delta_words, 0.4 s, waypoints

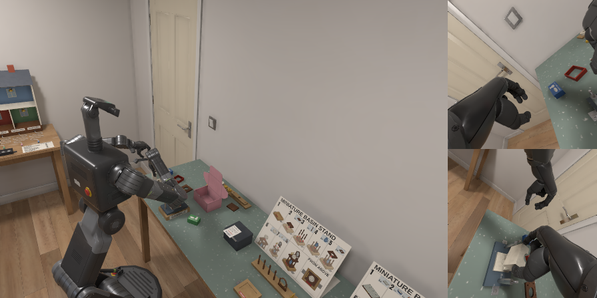R -373 1011 1507, 11 99 9, -33 -5 94, 31, tips 15 15 124, 15 77 125, 6 45 63, -10 43 56, -22 42 51. L -468 985 1674, 17 94 31, -70 33 -63, 26, tips 15 -26 124, 24 -67 125, 7 -67 125, -10 -41 66, -21 -39 59. Base. Camera 1167, 4 47 88, 100 -8 0

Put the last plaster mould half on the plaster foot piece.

R right 1 down 68 away 6 tipnear 1 ccw 14 tipright 2 close 16t501514498i501486498m500500500r500499500l500500500 L right 0 open 1t500500500i500500500r500500499l500500499 B500500500
